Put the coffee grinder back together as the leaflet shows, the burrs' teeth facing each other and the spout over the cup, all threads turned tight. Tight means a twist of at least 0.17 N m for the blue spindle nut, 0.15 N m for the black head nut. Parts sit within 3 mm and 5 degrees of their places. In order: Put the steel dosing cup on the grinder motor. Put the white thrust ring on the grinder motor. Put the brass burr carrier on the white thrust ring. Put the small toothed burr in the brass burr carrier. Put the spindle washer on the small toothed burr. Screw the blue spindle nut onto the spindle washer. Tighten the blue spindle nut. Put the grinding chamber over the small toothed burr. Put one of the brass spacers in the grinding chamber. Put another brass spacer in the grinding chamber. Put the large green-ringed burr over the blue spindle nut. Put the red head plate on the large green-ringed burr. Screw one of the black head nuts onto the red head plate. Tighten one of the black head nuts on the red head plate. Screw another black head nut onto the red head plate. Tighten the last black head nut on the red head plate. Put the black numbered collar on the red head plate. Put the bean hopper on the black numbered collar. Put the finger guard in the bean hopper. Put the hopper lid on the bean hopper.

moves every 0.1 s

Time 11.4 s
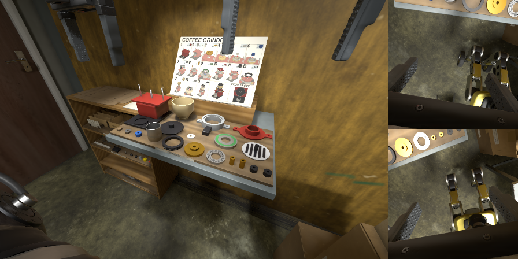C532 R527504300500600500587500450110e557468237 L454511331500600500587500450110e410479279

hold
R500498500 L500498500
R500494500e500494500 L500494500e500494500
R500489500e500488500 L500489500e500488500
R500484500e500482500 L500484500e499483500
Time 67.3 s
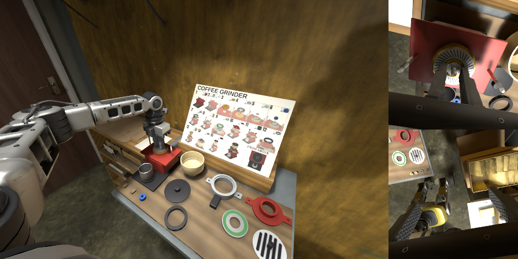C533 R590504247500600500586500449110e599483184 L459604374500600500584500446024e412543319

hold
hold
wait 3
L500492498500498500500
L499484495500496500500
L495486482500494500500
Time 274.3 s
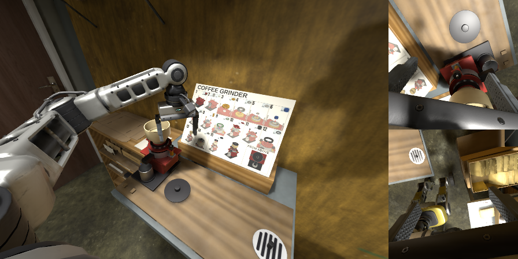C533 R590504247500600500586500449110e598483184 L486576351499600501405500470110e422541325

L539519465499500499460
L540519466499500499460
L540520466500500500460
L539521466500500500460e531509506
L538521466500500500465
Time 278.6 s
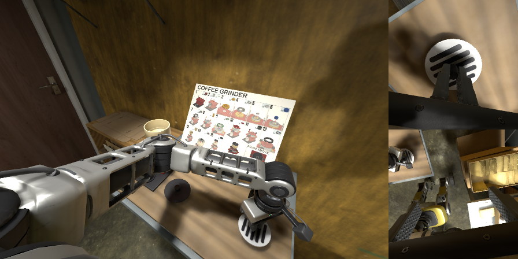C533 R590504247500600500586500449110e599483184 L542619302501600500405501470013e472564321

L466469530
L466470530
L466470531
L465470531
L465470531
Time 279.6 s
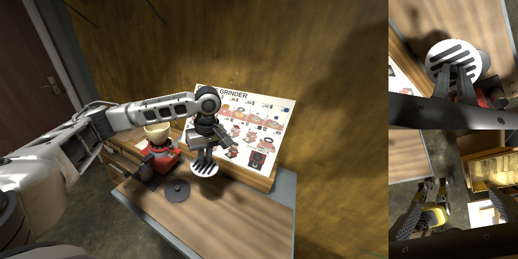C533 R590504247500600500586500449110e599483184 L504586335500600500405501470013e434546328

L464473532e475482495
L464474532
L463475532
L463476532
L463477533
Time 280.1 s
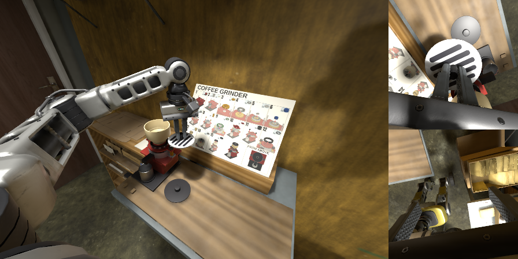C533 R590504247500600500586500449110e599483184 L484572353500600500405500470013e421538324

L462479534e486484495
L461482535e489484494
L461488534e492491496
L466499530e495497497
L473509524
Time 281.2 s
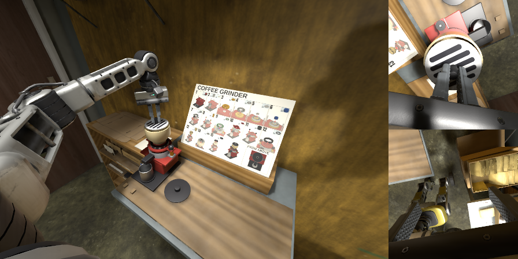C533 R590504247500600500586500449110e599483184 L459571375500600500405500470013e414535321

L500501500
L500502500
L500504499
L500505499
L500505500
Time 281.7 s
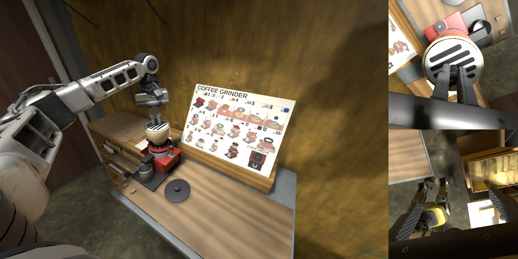C533 R590504247500600500586500449110e599483184 L459573374500600500405500470013e414535321

L500505500
L500506500
L500506500
L500505500
L500505500
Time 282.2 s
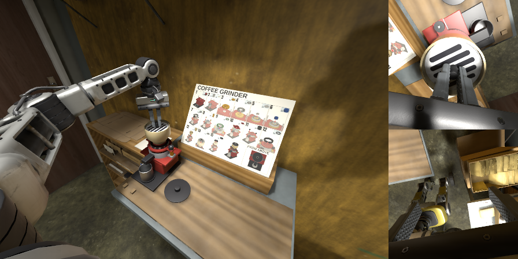C533 R590504247500600500586500449110e599483184 L459576374500600500405500470013e414536321

L500505500
L500505500
L500506500
L500506500
L500505500
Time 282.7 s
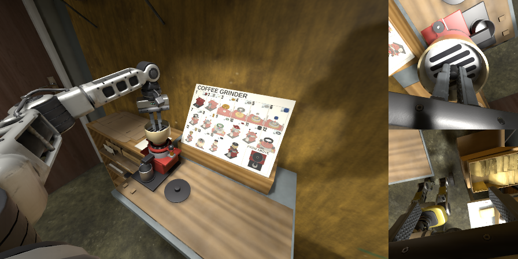C533 R590504247500600500586500449110e599483184 L459579374500600500405500470013e413537320

L500505500
L500505500
L500505500
L500506500
L500506500
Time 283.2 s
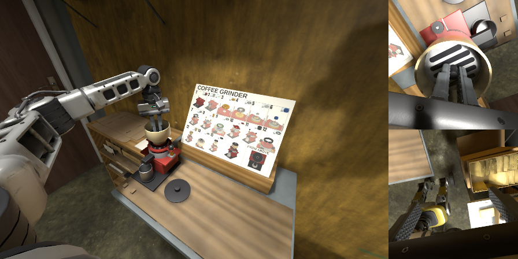C533 R590504247500600500586500449110e599483184 L459582374500600500405500470013e413538320

hold
hold
L500502500500500500511
hold
hold
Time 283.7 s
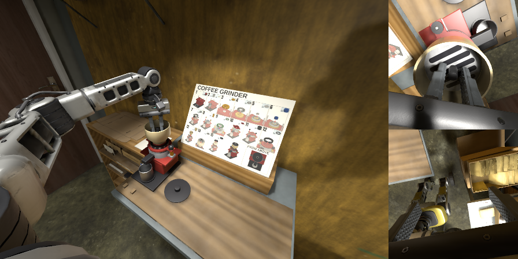C533 R590504247500600500586500449110e599483184 L459583374500600500405500470024e413539320

hold
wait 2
L501489499500498500500
L502478497500497500500
L506470490500497500500
L511469482499496500500
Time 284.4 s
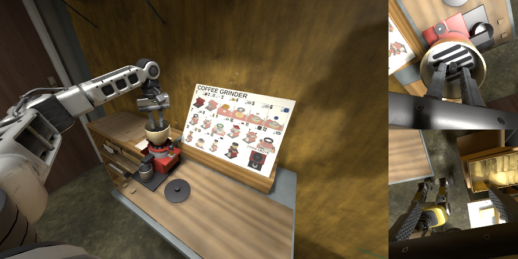C533 R590504247500600500586500449110e599483184 L461575372500600500406500466024e413537320

L517481470499496500500
L523497460500496500512
L524513457500496500500e493502496
L524523459499496500500e494505496
L522530462499496500500e497506498
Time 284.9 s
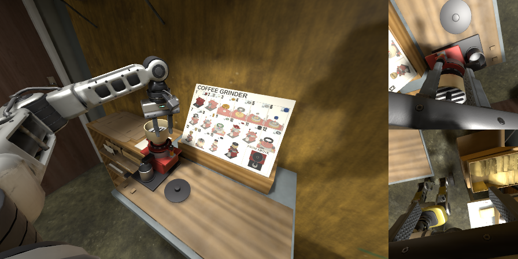C533 R590504247500600500586500449110e599483184 L472574353500600501409500459036e411537319

L521536465499497500500e499509499
L518541470499497499500
L514545476499497499500
L508549486500497500500
L503550495500499500500
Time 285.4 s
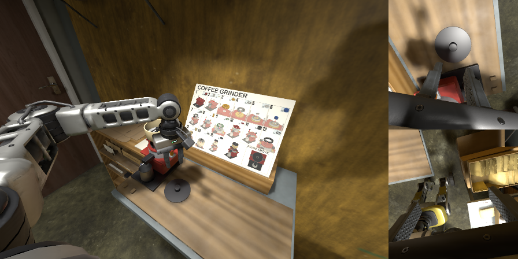C533 R590504247500600500586500449110e599483184 L480597339500600500411500454036e411543319

L500546499
L499539500
L500530500
L500521500
L500511501
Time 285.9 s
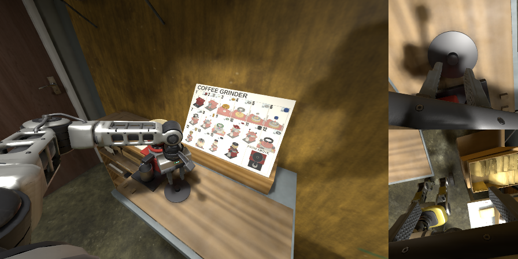C533 R590504247500600500586500449110e599483184 L480616338500600500411500454036e412550318

hold
hold
hold
L500509500
L501518500
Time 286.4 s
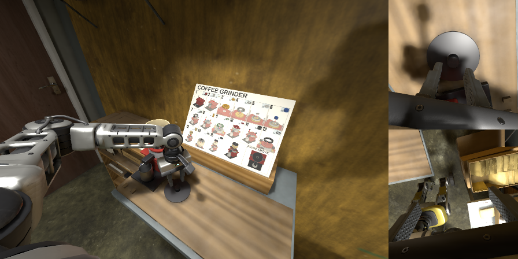C533 R590504247500600500586500449110e599483184 L480620339500600500411500454036e413550318

L501522500
L500521500
L499517500
L500512500
L500508500
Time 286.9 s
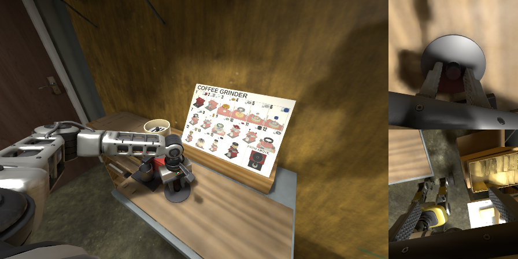C533 R590504247500600500586500449110e599483184 L481629339500600500411500454036e414554318

L500504500
hold
hold
L501500500500500500464
hold
L500500500
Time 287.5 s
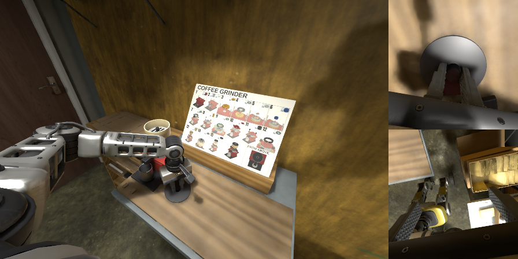C533 R590504247500600500586500449110e599483184 L481630339500600500411500454023e415555318

hold
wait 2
L500489500
L500477500
L500465500e494484501
L500457500
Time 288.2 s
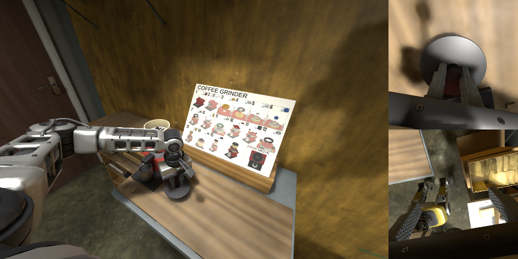C533 R590504247500600500586500449110e599483184 L481621339500600500411500454023e413551318

L500449500
L500446500
L499445501
L499445503
L497445507
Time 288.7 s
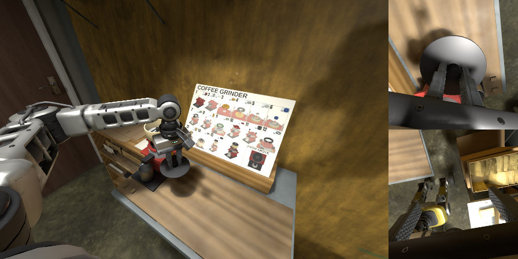C533 R590504247500600500586500449110e599483184 L480592339500600500411500454023e411542319

L494446511
L489450518
L485454525e502483503
L481462533
L477472539
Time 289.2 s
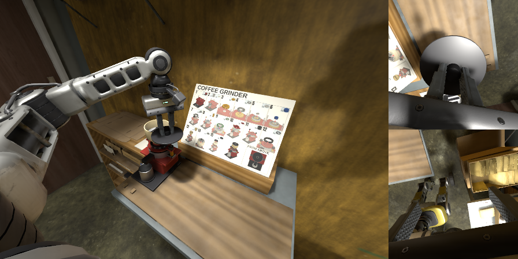C533 R591504247500600500586500449110e599483184 L474566350500600499411500454023e412534320

L475485544
L474497545
L476510539
L481518531
L489520520
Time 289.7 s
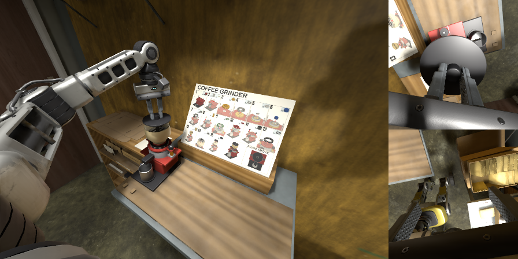C533 R590504247500600500586500449110e599483184 L461565371500600499411500454023e415533321

L495519511
L498512504
hold
hold
hold
hold
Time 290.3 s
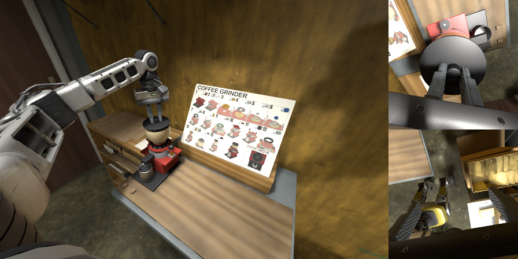C533 R591504247500600500586500449110e599483184 L460570374500600500411500454023e415535321

L500501501
L500503501
L500505500
L500505500
L500505500
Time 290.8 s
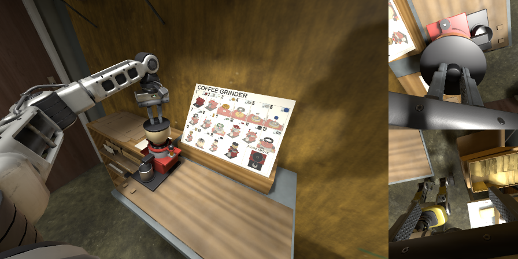C533 R590504247500600500586500449110e599483184 L460572374500600500411500454023e415536321

L500506500
L500505499
hold
L500501500
hold
L500501500500500500511
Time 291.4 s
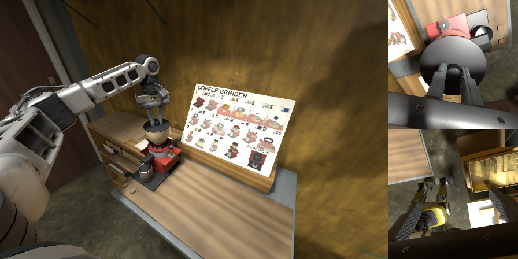C533 R590504247500600500586500449110e599483184 L460574374500600500411500454023e414536321

hold
hold
hold
L500491500
L498482497
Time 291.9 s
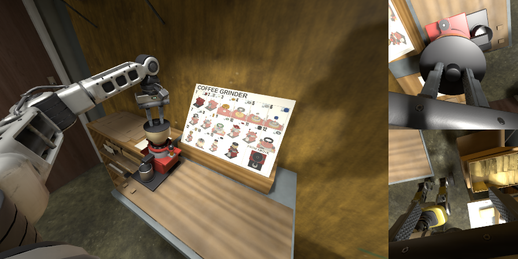C533 R590504247500600500586500449110e599483184 L459573374500600500411500454034e414536321

L492476488
L486476477
L479481468
L476488463500500500540
L477494465500500500540
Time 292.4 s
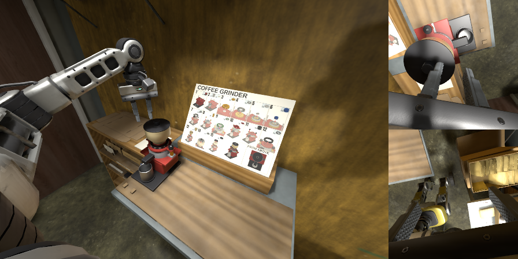C533 R590504247500600500586500449110e599483184 L451562361500600501411500454043e404534314

L481497470499500500540
L486500477499500500538
L490501483
L494501491
hold
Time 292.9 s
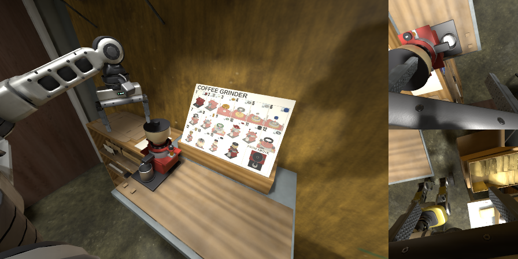C533 R590504247500600500586500449110e599483184 L444561350500600501411500454110e394533305

hold
hold
hold
hold
hold
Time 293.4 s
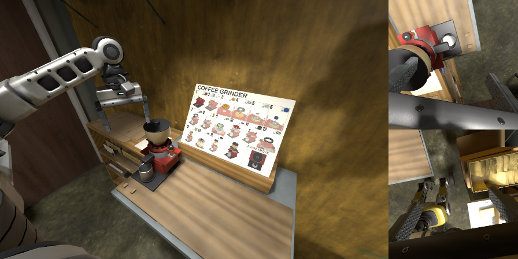C533 R590504247500600500586500449110e599483184 L444561350500600500411500454110e394533305

hold
hold
hold
hold
hold
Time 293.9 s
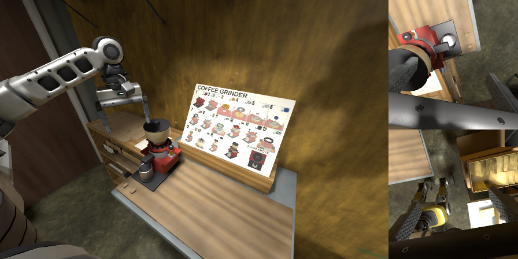C533 R590504247500600500586500449110e599483184 L444562350500600500411500454110e394533305

done
